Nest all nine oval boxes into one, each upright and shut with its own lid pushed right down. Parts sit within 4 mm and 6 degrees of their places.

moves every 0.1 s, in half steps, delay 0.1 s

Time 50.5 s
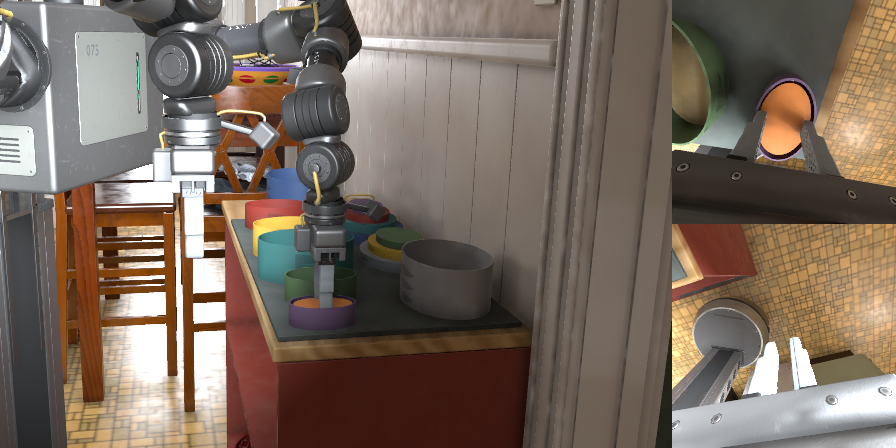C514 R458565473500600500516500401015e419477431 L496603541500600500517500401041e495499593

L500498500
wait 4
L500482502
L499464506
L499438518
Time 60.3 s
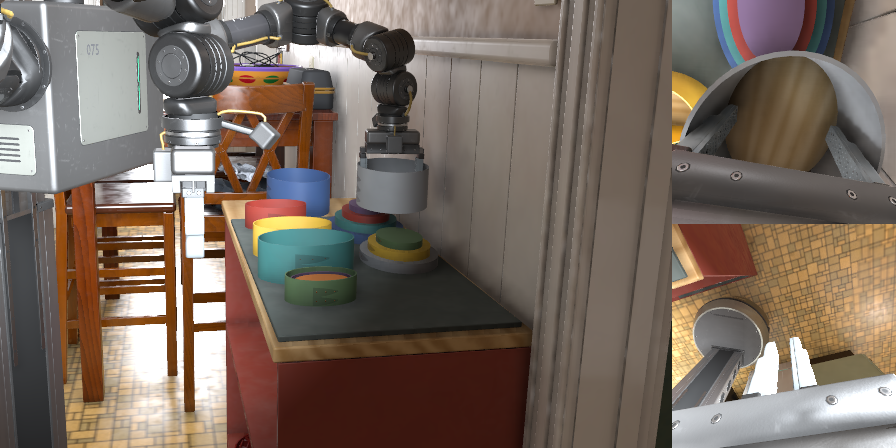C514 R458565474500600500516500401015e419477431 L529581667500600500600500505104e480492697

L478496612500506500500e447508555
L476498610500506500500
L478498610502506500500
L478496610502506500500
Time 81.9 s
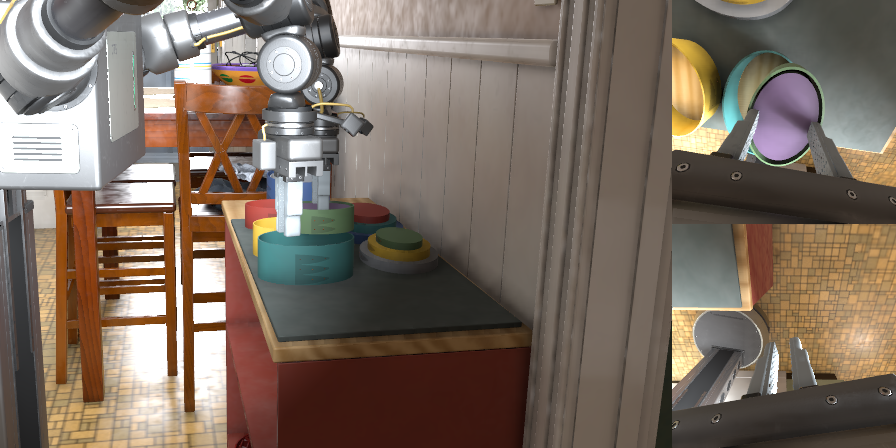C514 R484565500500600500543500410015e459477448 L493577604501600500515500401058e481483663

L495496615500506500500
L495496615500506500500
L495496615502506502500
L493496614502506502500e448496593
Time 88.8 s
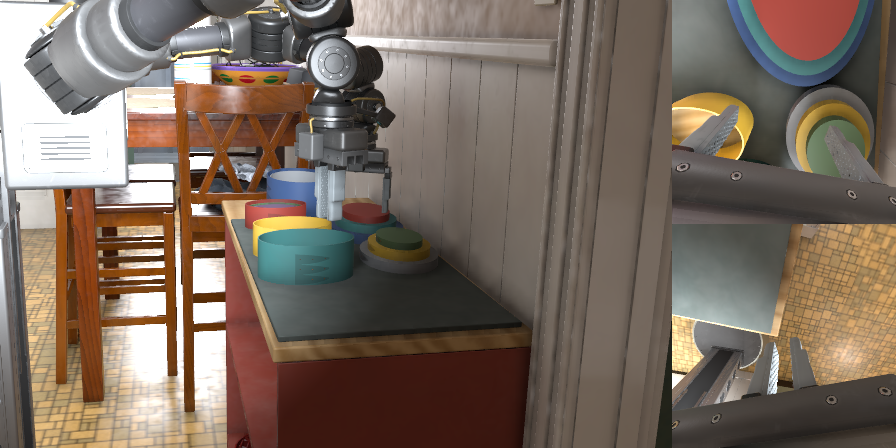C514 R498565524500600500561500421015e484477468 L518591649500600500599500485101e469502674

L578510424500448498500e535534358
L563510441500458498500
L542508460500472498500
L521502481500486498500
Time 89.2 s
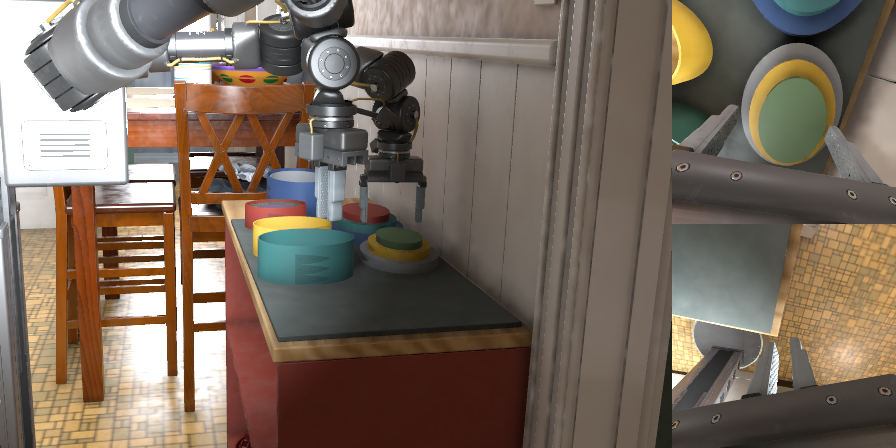C514 R498565524500600500561500421015e484476468 L531593636499600500599501515101e474507653

L509500495
hold
hold
hold
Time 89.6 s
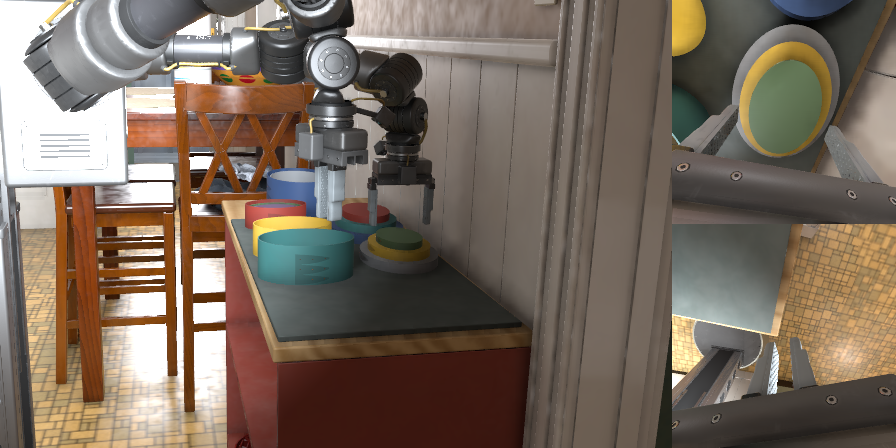C514 R498565524500600500561500421015e484476468 L534593634500600500598500522101e474509646

L500514500
L500526502502502500500
L498534502
L500528502
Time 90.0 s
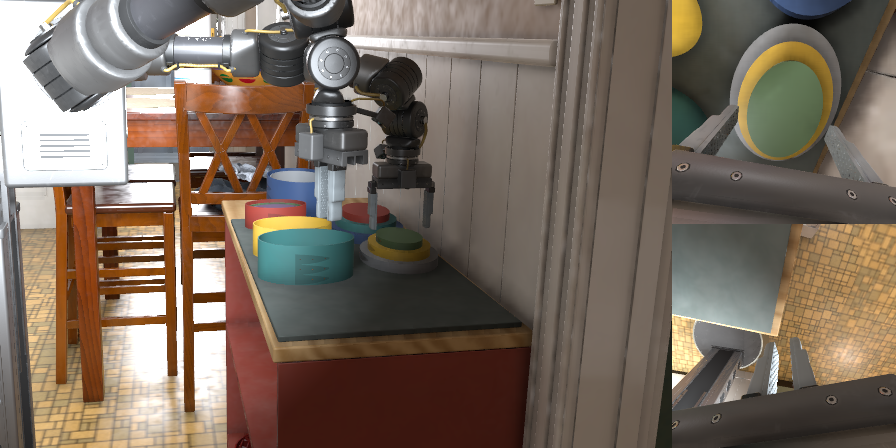C514 R498565524500600500561500421015e484476468 L534596634500600500598500521101e474513644

L500518502
hold
hold
L500498500500500500477
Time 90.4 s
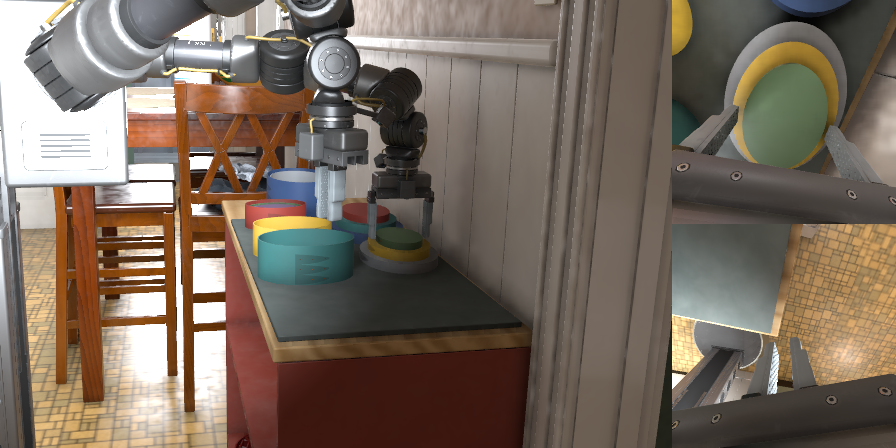C514 R498565524500600500561500421015e484476468 L534600634500600501598500521101e474514644

hold
hold
hold
hold
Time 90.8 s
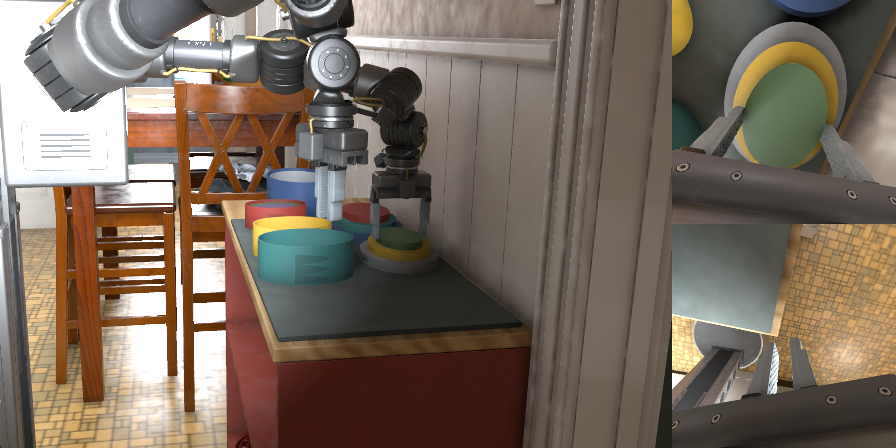C514 R498565524500600500561500421015e484476468 L534599634500600501598500521089e474514644

hold
L495484503500502500500
L488468510500506500500
L469456532500520500500
L446454553498536500500
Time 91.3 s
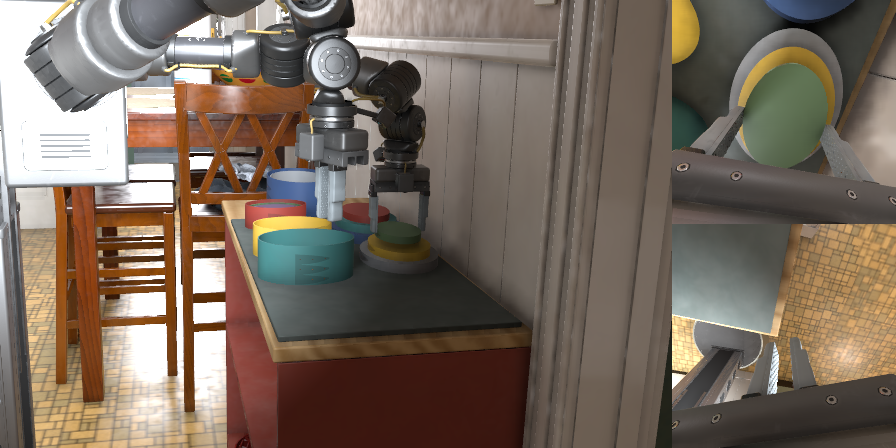C514 R498565524500600500561500421015e484476468 L531594636500600501599500515089e474508653

L431460569498546500500
L422472576498550502500e459452627
L420484579500554502500e453460614
L418492579500554502500e448470608
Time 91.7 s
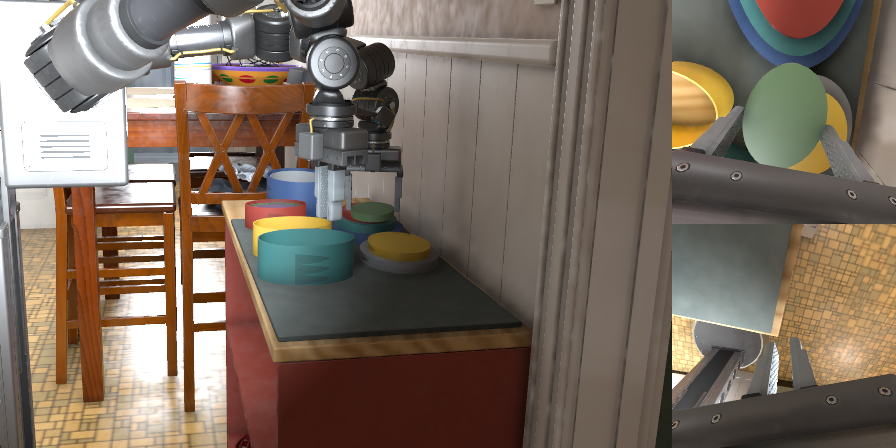C514 R498565524500600500561500421015e484477468 L517588651501600500598499481089e466498680

L418496579500554502500e443472601
L418500579500554502500e440478592
L417500581500554502500
L420500579500554500500
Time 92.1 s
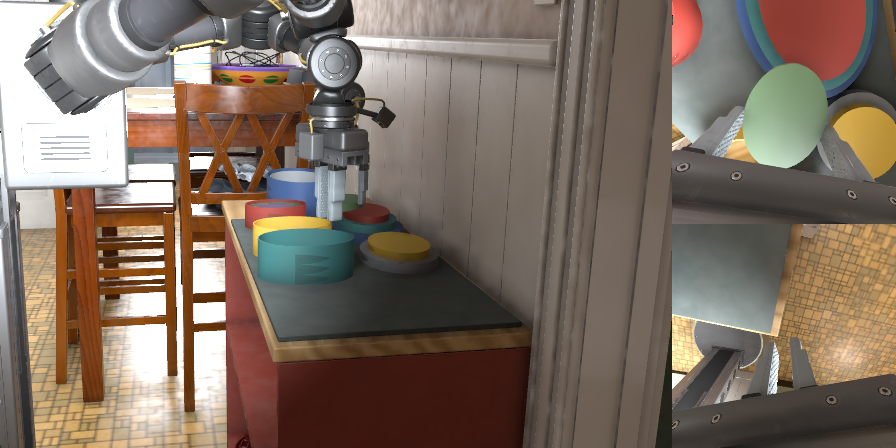C514 R498565524500600500561500421015e484477468 L500588667501600500584499445089e454494700

L420502577500554500500
L420504577502552500500
L420508577502552502500
L420510577500552502500e422496561
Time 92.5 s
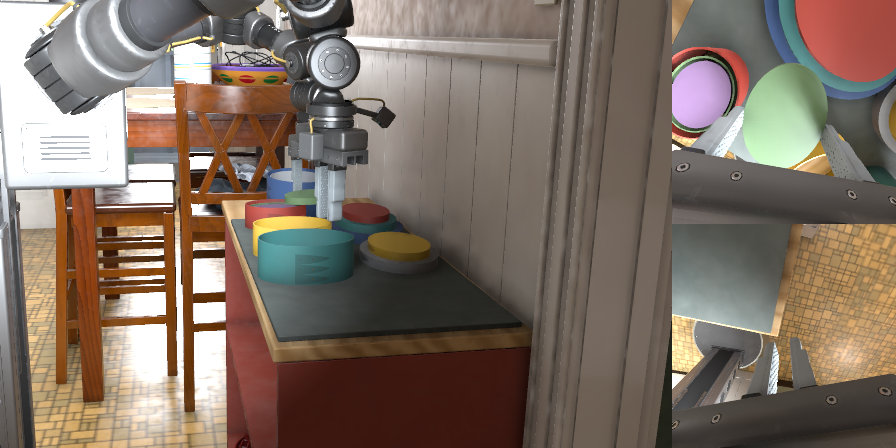C514 R498565524500600500561500421015e484477468 L484589683501600500557500418089e439493715

L422514577500554500500e416502560
L427512572500550500500e414522560
L441510558500540500500
L460508539500526500500
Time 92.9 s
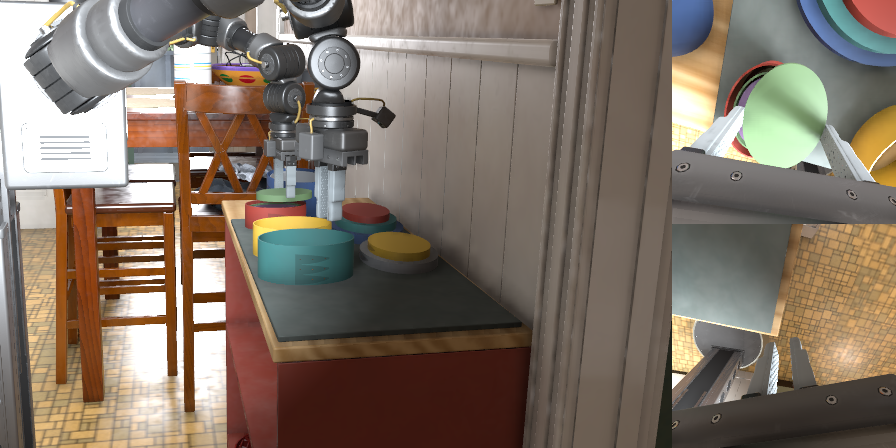C514 R498565524500600500561500421015e484477468 L470591696501600500529499404089e425494725

L481508519502514500500
L495508505
L500508500
L500506500
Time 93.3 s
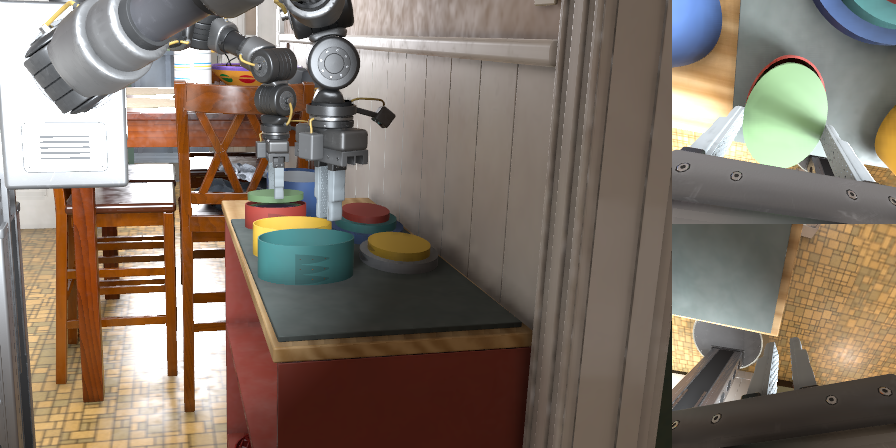C514 R498565524500600500561500421015e484477468 L467593700501600500520500402089e419496728

hold
hold
hold
hold
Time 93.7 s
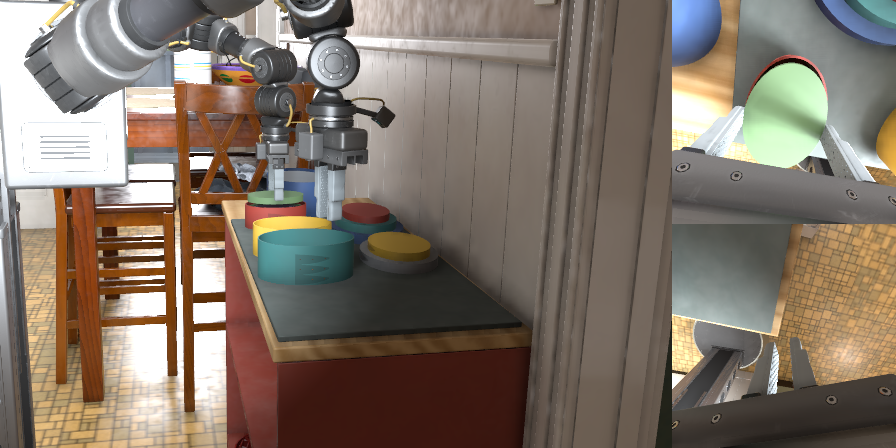C514 R498565524500600500561500421015e484477468 L467593700501600500520500402089e419497728

L500508498
L498516498
L498520498
L500518498
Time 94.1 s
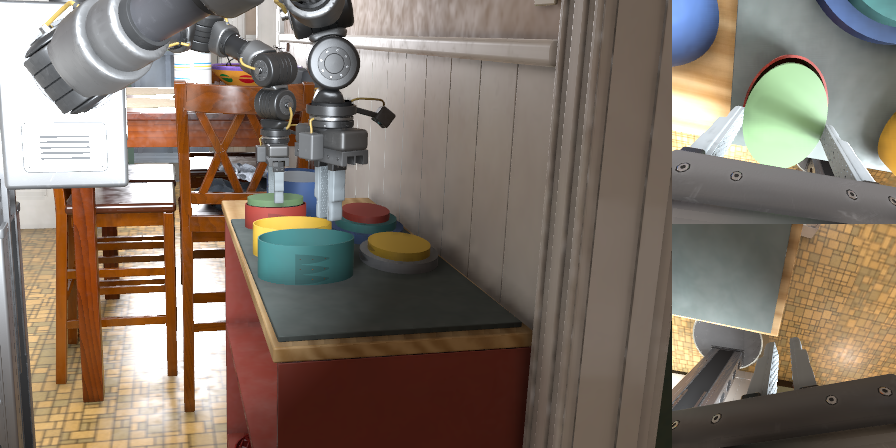C514 R498565524500600500561500421015e484477468 L467596700501600500521500402089e420498728

hold
L500504500
hold
hold
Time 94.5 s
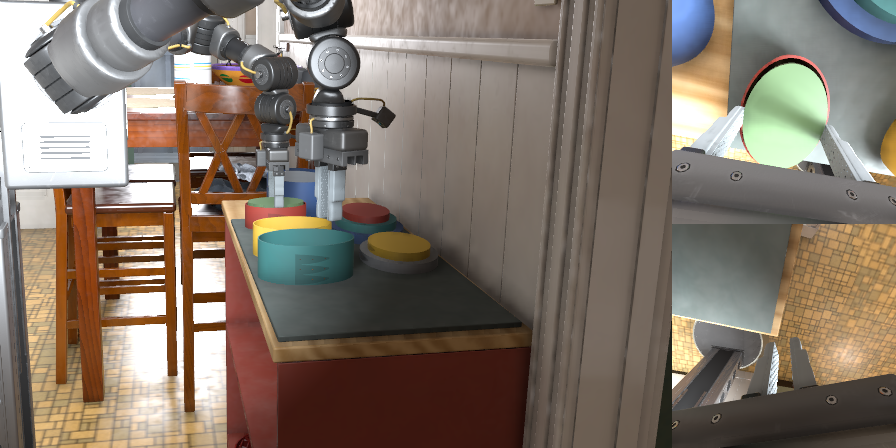C514 R498565524500600500561500421015e484477468 L467597700501600500520500402089e421499728

hold
L500500500500500500510
L500500500500500500506
hold
hold
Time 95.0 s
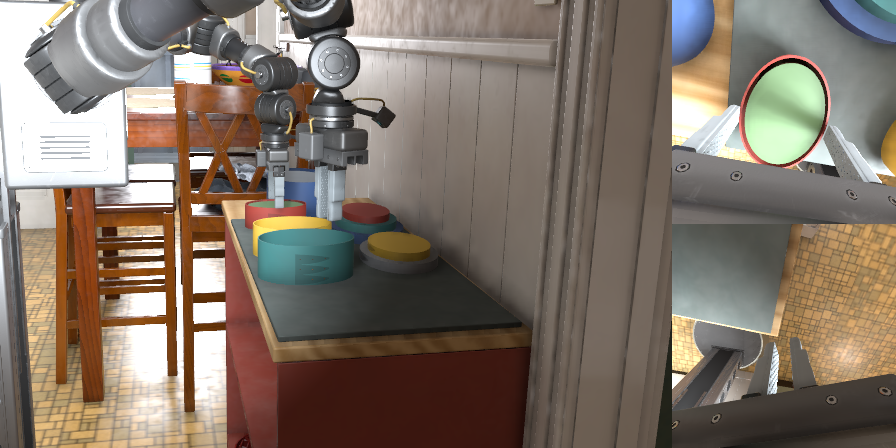C514 R498565524500600500561500421015e484477468 L467597700501600500520500402099e421499728

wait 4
L500498500500500500469
hold
hold
hold
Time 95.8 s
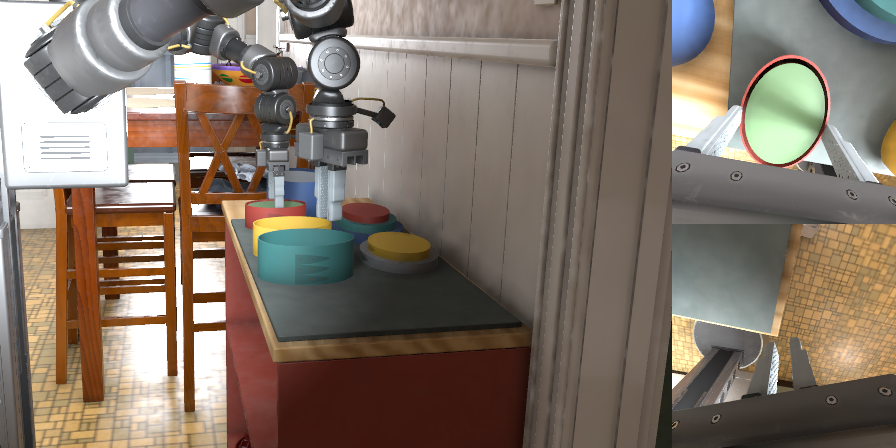C514 R498565524500600500561500421015e484477468 L467597700501600500520500402080e421499728

hold
hold
L500502500
L500504500500498502500
L500508500
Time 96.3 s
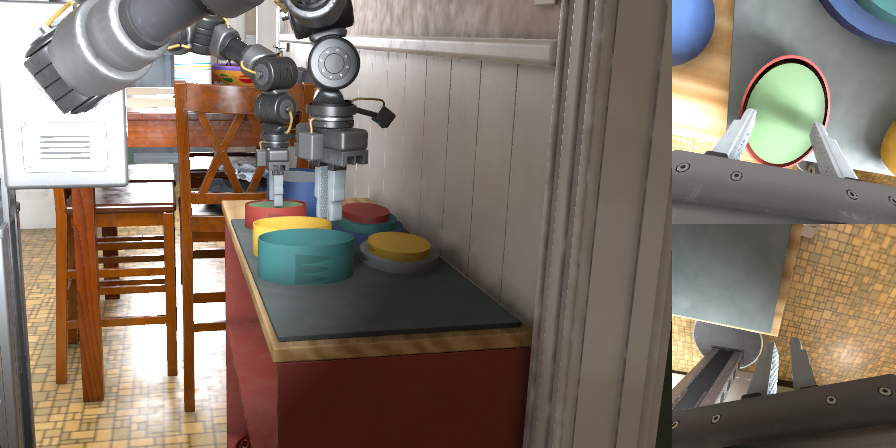C514 R498565524500600500561500421015e484477468 L467597700501600500521500402064e421499728

L500508500
L500504500500500500514
L500498500
hold
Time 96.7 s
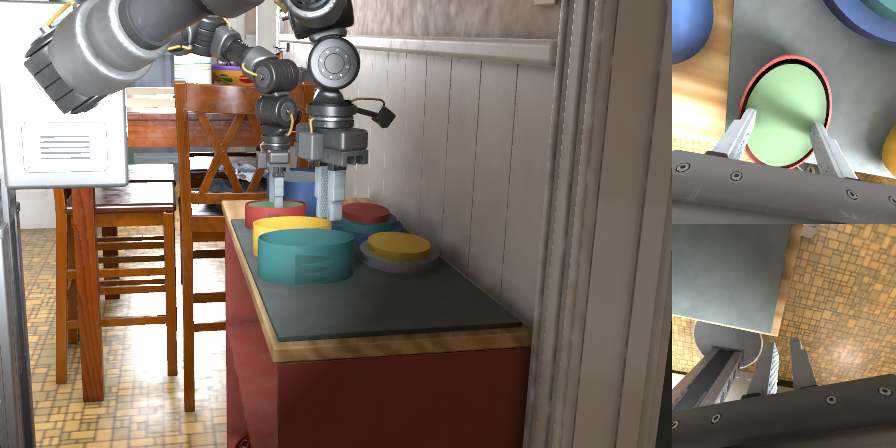C514 R498565524500600500561500421015e484477468 L467598700500600500521500402069e421500728

L500498500
hold
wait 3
L501482496
L502464486
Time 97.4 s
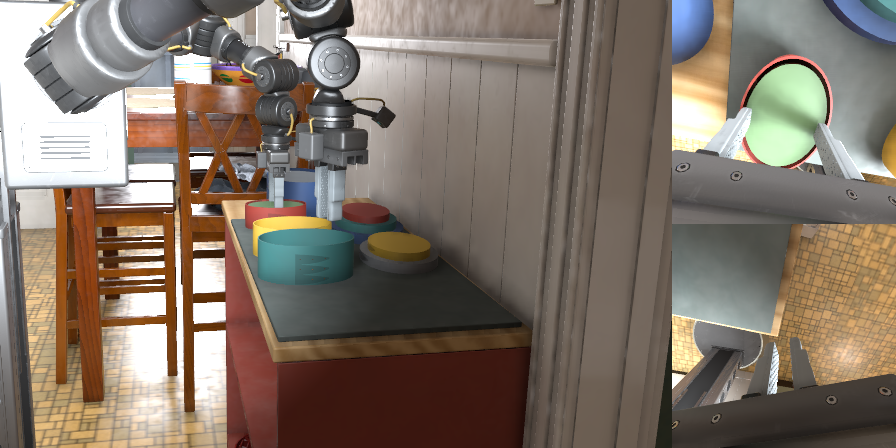C514 R498565524500600500561500421015e484477468 L467598700500600500521500402074e421500728

L508446457
L514438429
L521438412e548454463
L522440404e558452450
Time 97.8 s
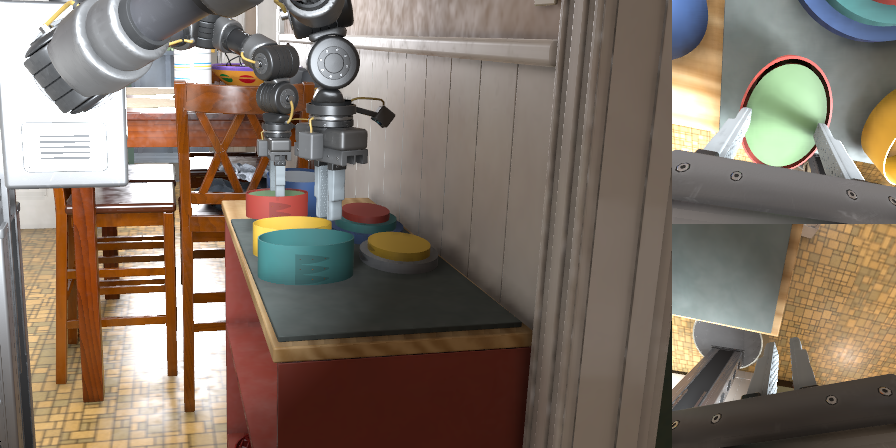C514 R498565524500600500561500421015e484477468 L468589692500600500521500402074e424495725

L523450400e560458446
L521460398e563464441
L522478392
L524494390
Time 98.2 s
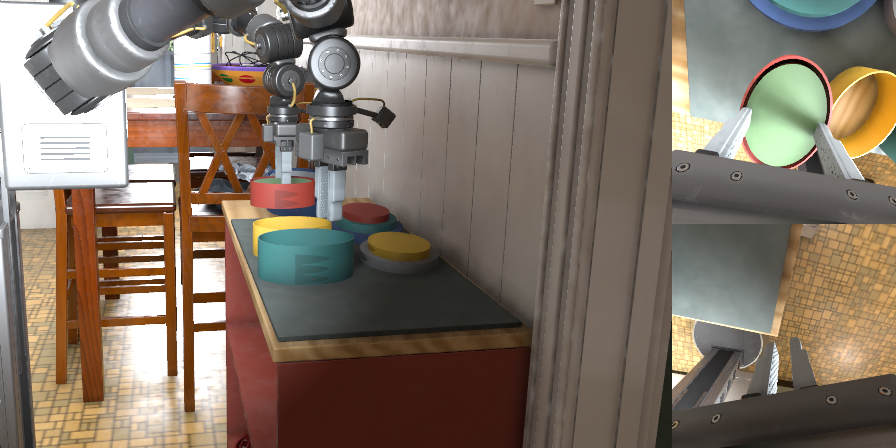C514 R498565524500600500561500421015e484477468 L473579672500600500521500402074e436486715

L524506390
L523508396
L516508417
L510504443
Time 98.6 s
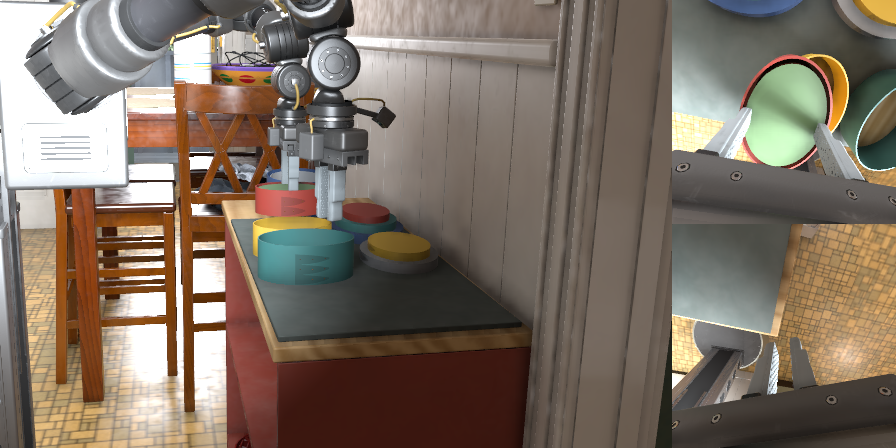C514 R498565524500600500561500421015e484477468 L478579648500600500521500402074e454486696

L506500473
hold
hold
hold
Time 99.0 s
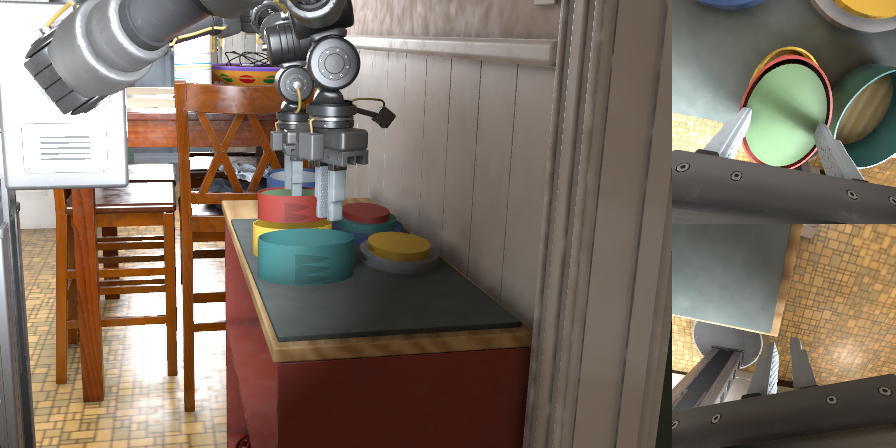C514 R498565524500600500561500421015e484477468 L479580642500600500521500402074e456486693

hold
hold
L498512500
L498526500e507512497
L500542500
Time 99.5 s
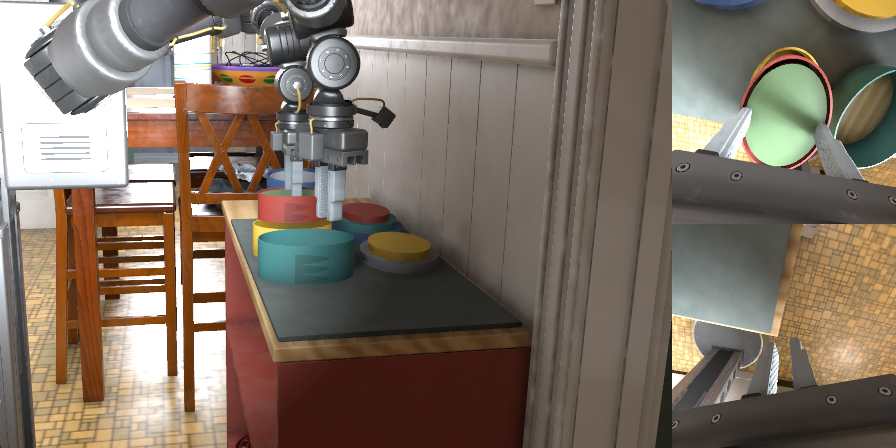C514 R498565524500600500561500421015e484477468 L479581642500600500521500402074e456488693

L500550500
L498556500
L500554500
L500542500
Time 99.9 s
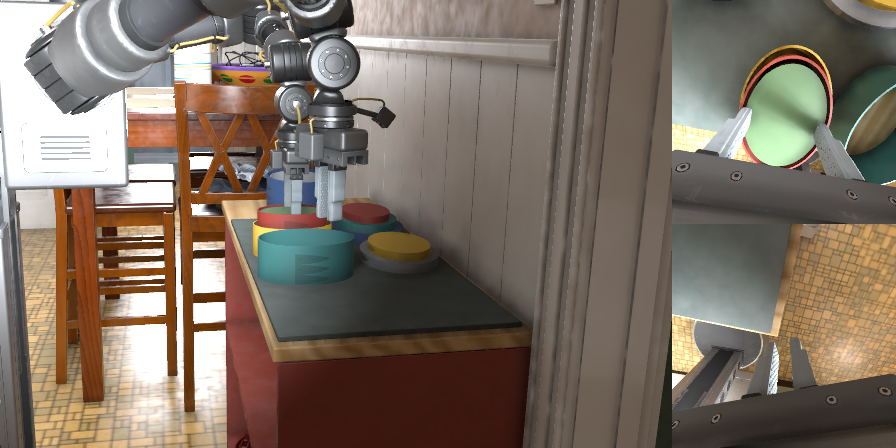C514 R498565524500600500561500421015e484477468 L479592642500600500521500402074e459496692

L500530500500500500500
L498516500
L500506500
hold
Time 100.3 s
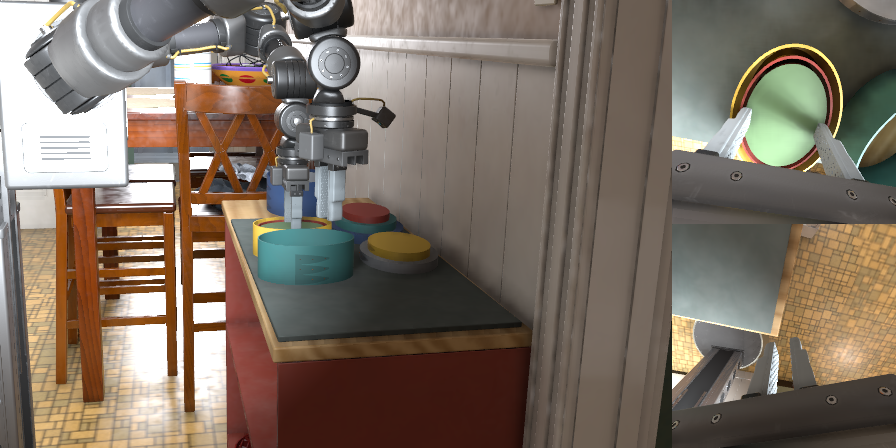C514 R498565524500600500561500421015e484477468 L479598642500600500521500402074e460499692

L500500500500500500490
hold
hold
hold
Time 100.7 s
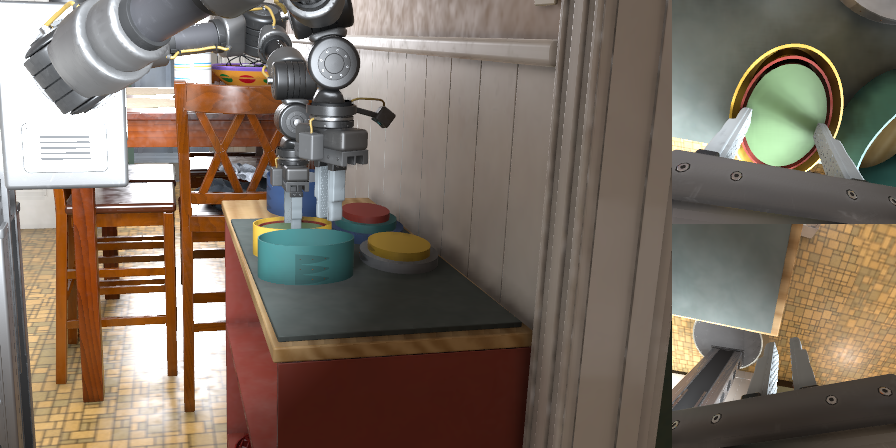C514 R498565524500600500561500421015e484477468 L479598642500600500521500402064e460499692

hold
hold
L500484500
L500468498500500500532
L502454484
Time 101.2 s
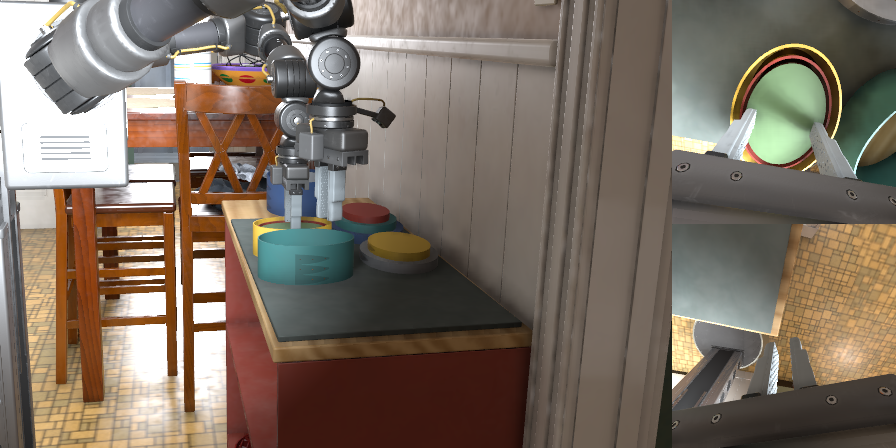C514 R498565524500600500561500421015e484477468 L479595642500600500521500402064e459497692

L507450465
L513464437e522468447
L518484418
L520498404
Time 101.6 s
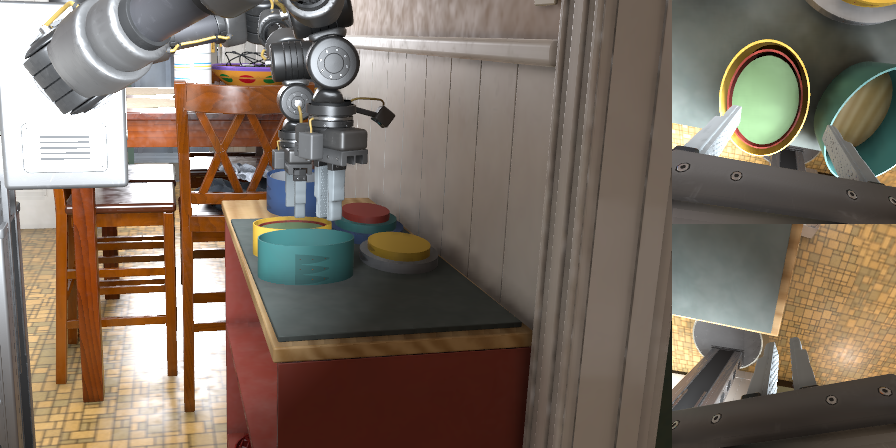C514 R498565524500600500561500421015e484477468 L482588631500600500521500402096e463491683

L523500400
L521500400
L520500406
L515498425
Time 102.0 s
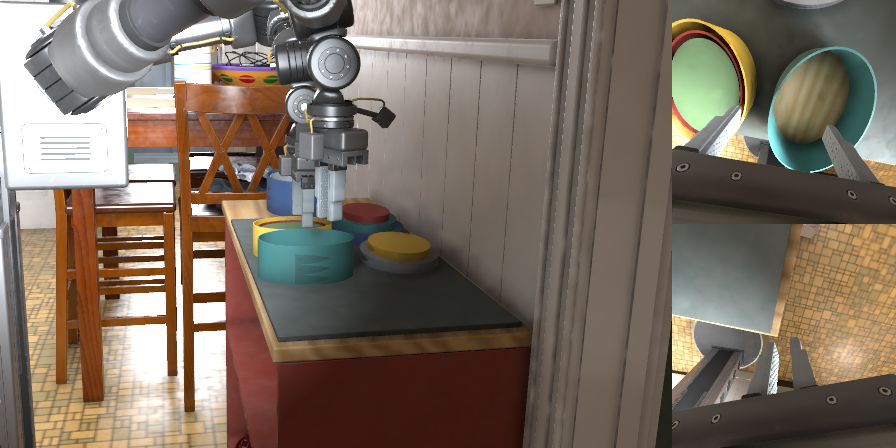C514 R498565524500600500561500421015e484477468 L486588613500600500521500402096e469493669

L511498453
L505500479
L501500494
L500500500
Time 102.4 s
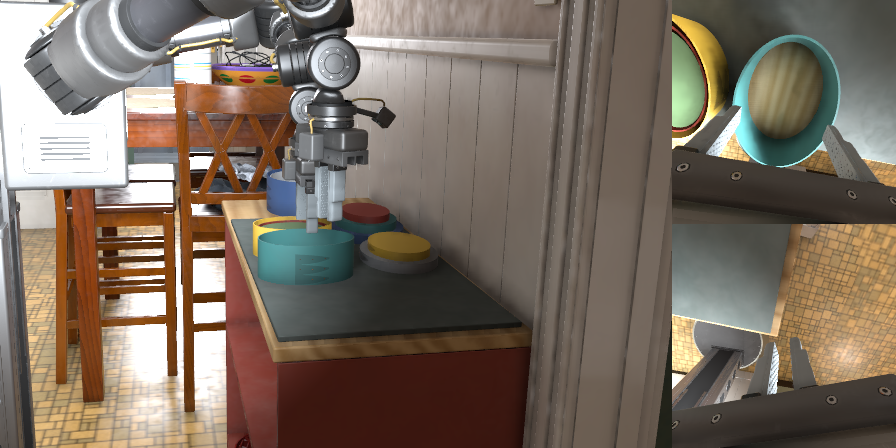C514 R498565524500600500561500421015e484477468 L487587605500600500521500402096e471494658

hold
hold
L500510500
L500522500
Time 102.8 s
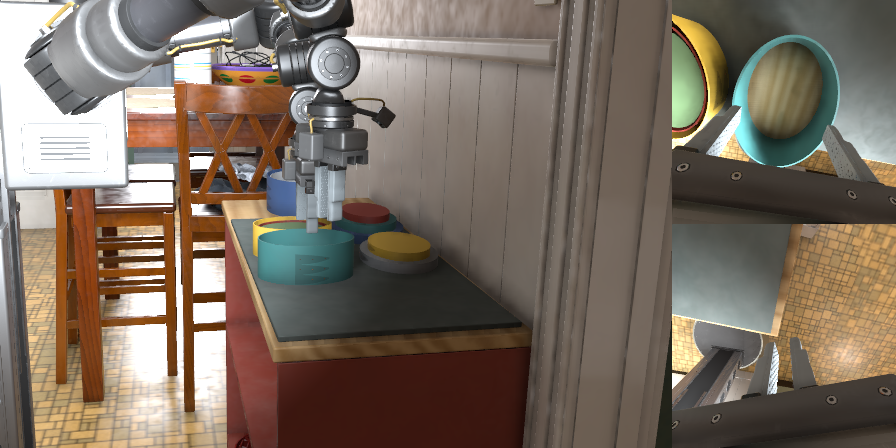C514 R498565524500600500561500421015e484477468 L488588605500600500521500402096e471494658

L500538500e505520493
L500546500
L500542500
L500530500500500500514
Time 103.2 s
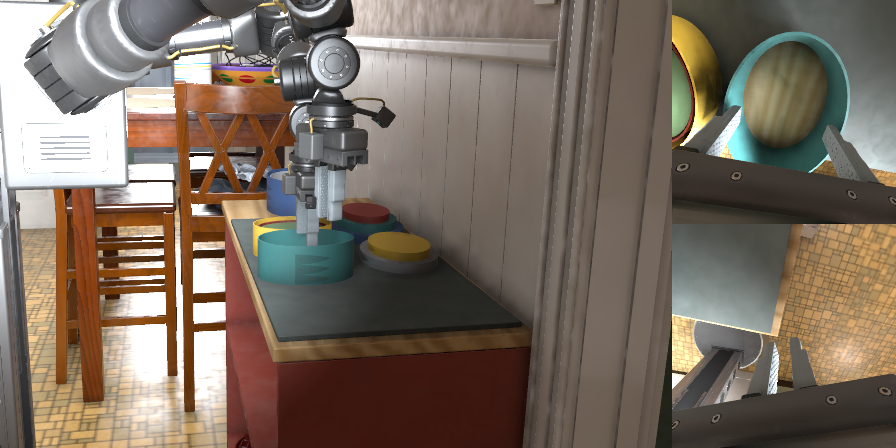C514 R498565524500600500561500421015e484477468 L488596604500600500521500402096e472499657

L500516500
L500508500
hold
hold
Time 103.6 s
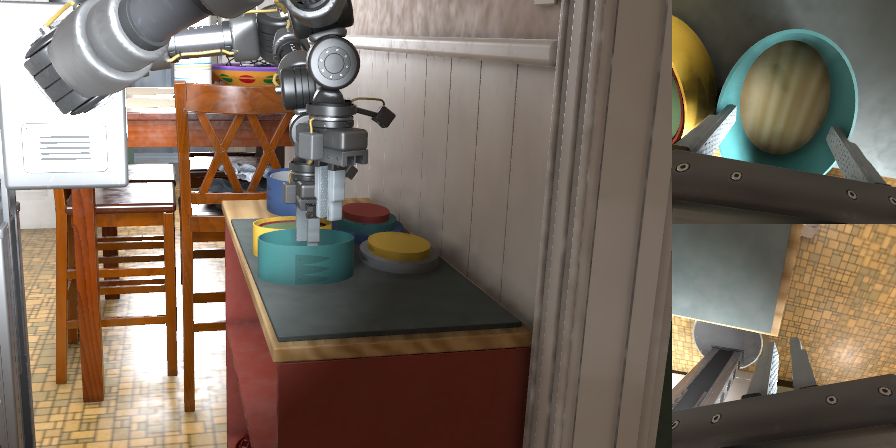C514 R498565524500600500561500421015e484477468 L488598604500600500521500402106e473501656

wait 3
L500486500
L500464500
L500428500
L497406504
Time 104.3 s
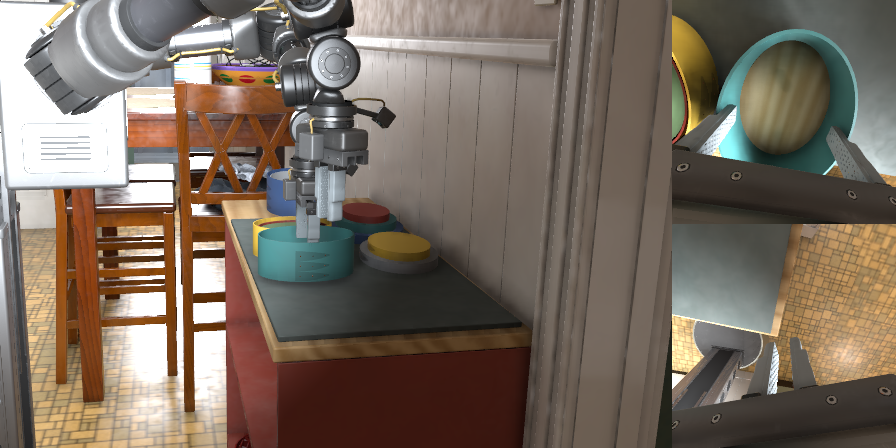C514 R498565524500600500561500421015e484477468 L488594604500600500521500402106e472496657

L498404516500496500500
L497420532500490500500
L497450562500482500500
L495478588500474500500e472478579
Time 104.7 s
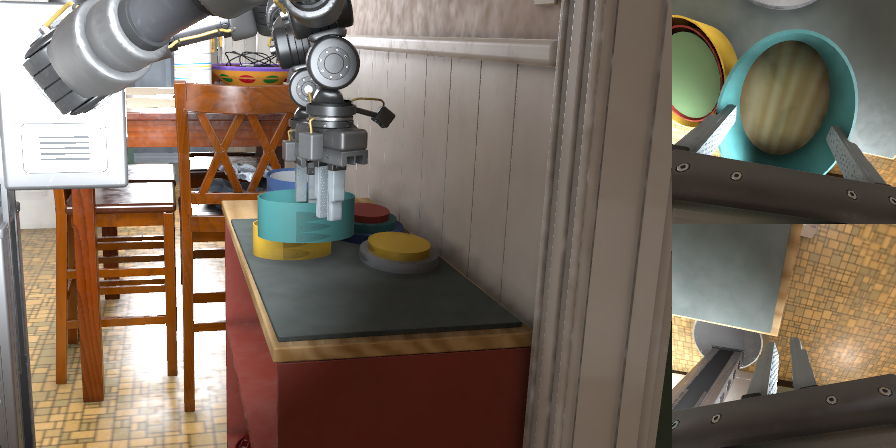C514 R498565524500600500561500421015e484477468 L487576609500600500526500403106e467485665

L493496606500470500500e469490588
L492498610500468500500e459478587
L492496612500466500500e455482586
L491496614500466500500e451488588
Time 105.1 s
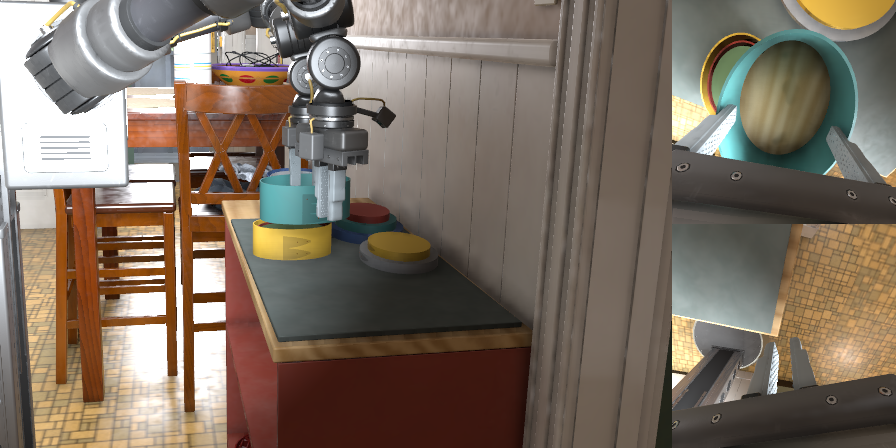C514 R498565524500600500561500421015e484477468 L486575630501600500546500411106e460481683

L492496612500468500500
L492498612500468502500
L491498614502466502500
L491496614502466500500
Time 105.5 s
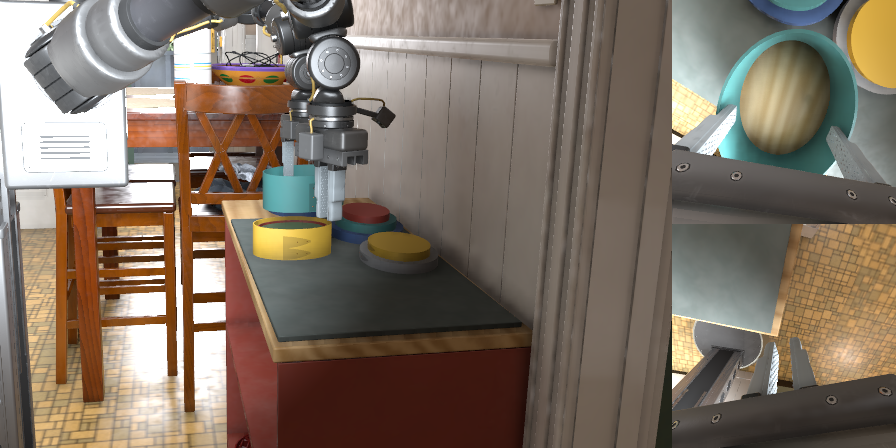C514 R498565524500600500561500421015e484477468 L485574653500600500565500424106e449482701

L492496612500466500500
L492496612500468500500e439504560
L492498612500468500500e442504552
L492498612502468500500e445506546
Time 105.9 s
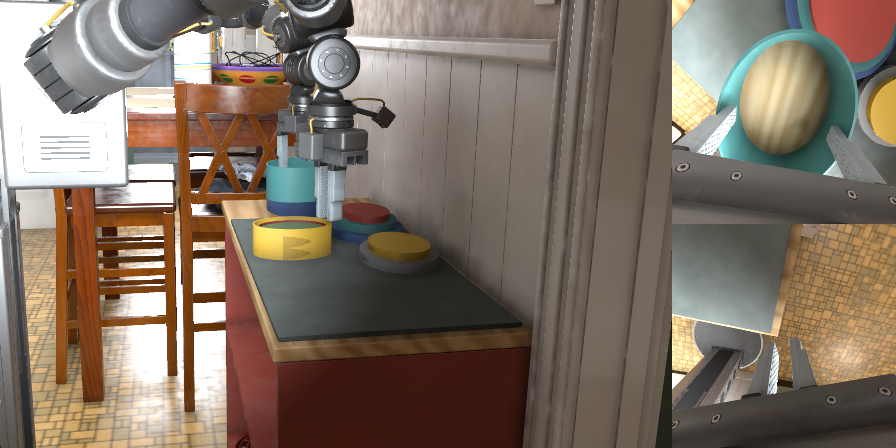C514 R498565524500600500561500421015e484477468 L483573673500600499580500440106e439483711

L492496612502466500500e447508543
L492496610500466500500e452512537
L494498612500466498500e455508532
L494498612502468498500e462510527
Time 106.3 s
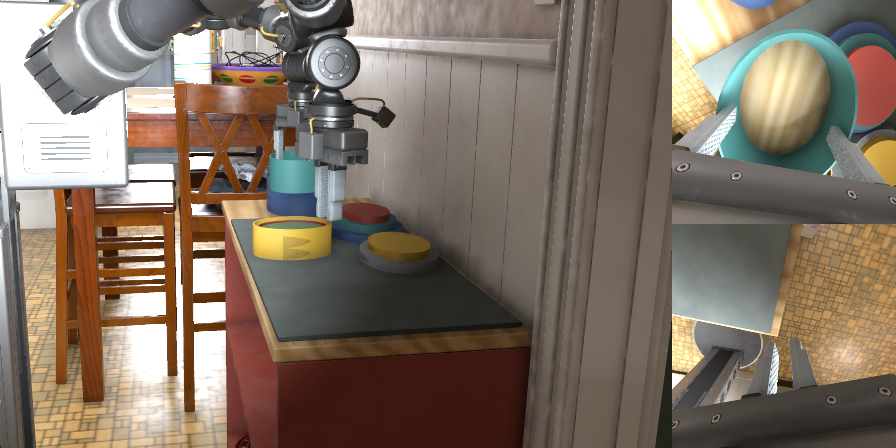C514 R498565524500600500561500421015e484477468 L481573699500600499593500463106e426486722

L494498612502468500500e469512522
L492498612500466500500e475510517
L492500612500466500500
L494500612502466500500
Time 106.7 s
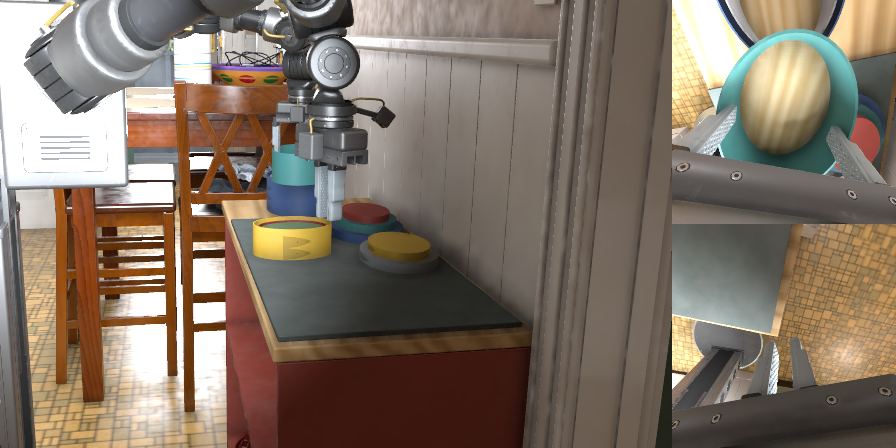C514 R498565524500600500561500421015e484477468 L480573722500600499599500486106e421488725

L492504610502468500500
L492506610502468500500
L493506602502470498500
L495506590502474498500
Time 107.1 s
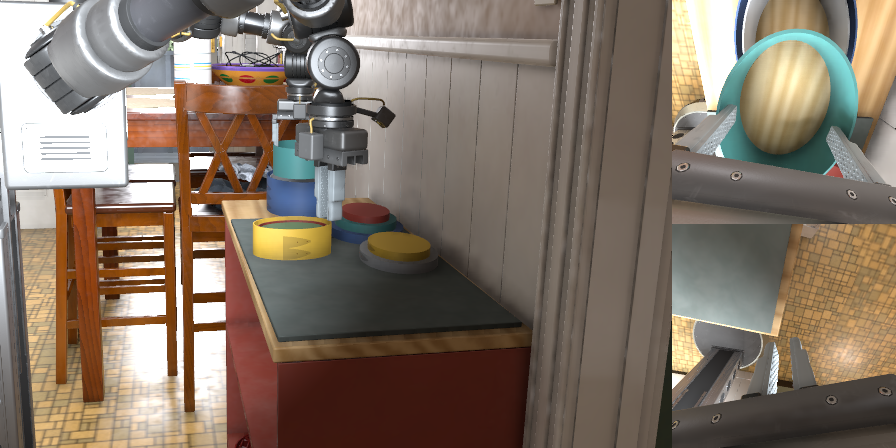C514 R498565524500600500561500421015e484477468 L478574745500600499600500509106e422491726

L498506568502480500500
L499506546502486500500
L501504522
L499500508
